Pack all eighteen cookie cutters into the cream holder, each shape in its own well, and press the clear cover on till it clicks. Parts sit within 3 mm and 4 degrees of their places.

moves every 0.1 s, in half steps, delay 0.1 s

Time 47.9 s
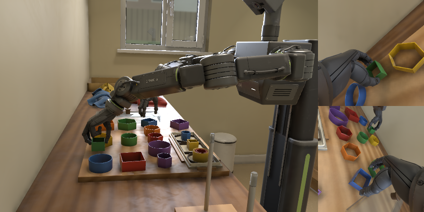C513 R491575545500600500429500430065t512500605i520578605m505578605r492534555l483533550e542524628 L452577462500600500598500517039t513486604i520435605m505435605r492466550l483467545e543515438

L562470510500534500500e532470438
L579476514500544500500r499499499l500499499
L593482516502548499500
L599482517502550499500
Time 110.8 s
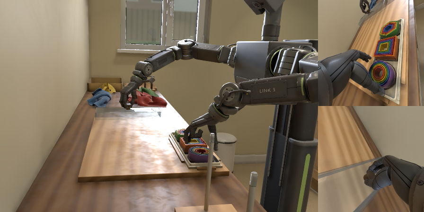C513 R466572565500600500425500434015t513526604i520553605m505553605r492534548l482533544e538504625 L536574454499600499581500442081t513511603i520411604m505411605r491465553l482466547e610511394

R567474418500458500500i498491497m500491496r500501499l500501499 L430462434l500500501
R576478406499452498500e486492482 L419470423r500500501l500500501
R581480401498450500500e483488477 L414478418500500498500
R584482400498450500500t502519493m499490496r500501499l500501500e478494472 L417488421r500501501
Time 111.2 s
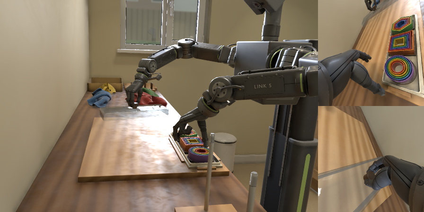C513 R475568552500600500441500419015t513526604i520553605m506553605r492535547l482535543e537502624 L525569444499600499581500441081t513511603i520411604m505411605r492466555l482466549e608510394

R586484400500450500500e476496467 L425494429l501500501
R586486398500448500500e471498460 L440500443
R586488398500448500500e468502455 L455504457
R586492398499448498500t502520492i499490496e466502448 L474504475l500501501
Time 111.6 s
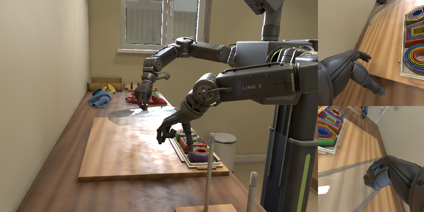C513 R488565536499600500466500406015t513526604i520553605m505553605r492536547l482535543e534501619 L514568433500600499581499441081t513511603i520411604m505411605r492467556l482466550e601508395

R586492398499450498500 L488502489500500502500
R586496400499450498500
R586494398498450500500
R586496400498450500500t502521492i498489496m500489495e464510423 L502498500
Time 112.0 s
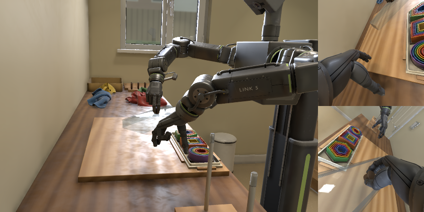C513 R501565520500600500493500400014t513527603i520553605m505553605r492536547l482535543e529501611 L511569431500600499581500441081t513511603i520411604m505411605r492467556l482467550e598508395

R586498400500450500500e465508412
R584500400500450500500e467512405
R584502400498450500500e470516399
R586504400498450500500
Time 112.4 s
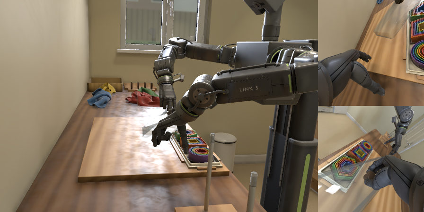C513 R514565503500600501520501402014t513527604i520553605m505553605r492536547l482535543e523502598 L511569431500600499581500441081t513511603i520411604m505411605r492467556l482467550e598508395

R583502402498450500500
R579504409498450500500
R570506419498450500500
R556506436498456500500
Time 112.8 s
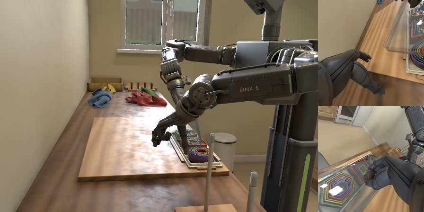C513 R527566488500600500547500412014t513527604i520553605m505553605r492536547l482535543e519505581 L511569430500600499581500441081t513511603i520411604m505411605r492467556l482467550e598508395

R543506453498464500500
R525504474498476500500
R516502488
hold
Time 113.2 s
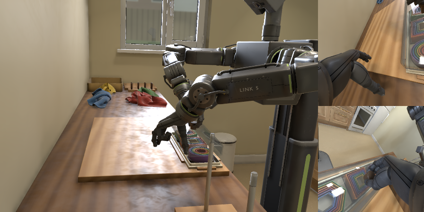C513 R533567480501600500563500422014t513527604i520553605m505553605r492536547l482535543e519510570 L511569430500600499581500441081t513511603i520411604m505411605r492467556l482467550e598508395

R504498501
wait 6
L501498504
hold
Rt501520492
hold
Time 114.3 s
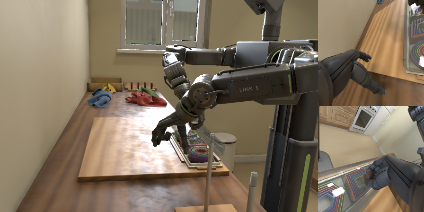C513 R533567480501600500564499423014t513527604i520553605m505553605r492536547l482535543e519511569 L511569431500600499581500441081t513511603i520411604m505411605r492467556l482467550e598508395

hold
hold
hold
hold
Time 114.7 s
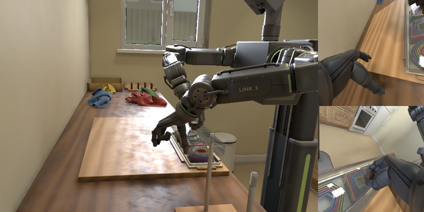C513 R533567480501600500564499423014t512527603i520553605m505553605r492536547l482535543e519511569 L511569431500600499581500441081t513511603i520411604m505411605r492467556l482467550e598508395

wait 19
R505508505496502507500e500494502
R507518506493506513500e499488510
R510524509492506516500 L503496503
R513522512494504517500
R514518510
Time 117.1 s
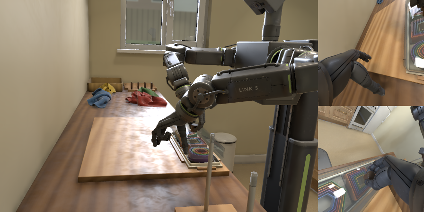C513 R534570480495600497562501421014t512527603i520553605m505553605r492536547l482535543e519510570 L511569431500600499581500441081t513511603i520411604m505411605r492467556l482467550e598508395

R510516509
R507514506
R503512505
R500506500
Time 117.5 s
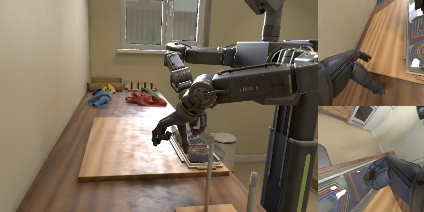C513 R535573481491599496561503421014t512527603i520553605m505553605r492536547l482535543e519509571 L511569431500600499581500441081t513511603i520411604m505411605r492467556l482467550e598508395

R499502498
R497498495
R495498495
hold
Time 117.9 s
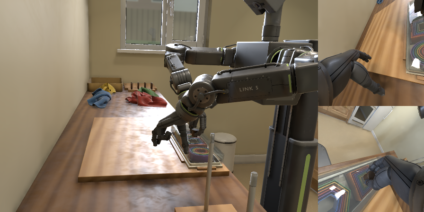C513 R535574480491599496561502421014t512527603i520553605m505553605r492536547l482535543e519510570 L511569431500600499581500441081t513511603i520411604m505411605r492467556l482467550e598508395

R496498499
R496500499501500496500
R496500501500500492500
R494502500501500488500
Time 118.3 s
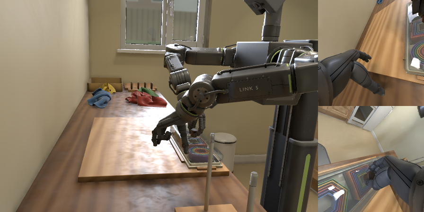C513 R534574480491600496561502421014t512526603i521553605m505553605r492536547l482535543e519510570 L511569431500600499581500441081t513511603i520411604m505411605r492467556l482467550e598508395

R494502500502500486500
R496504501501500488500
R498504501501500490500
R501502504
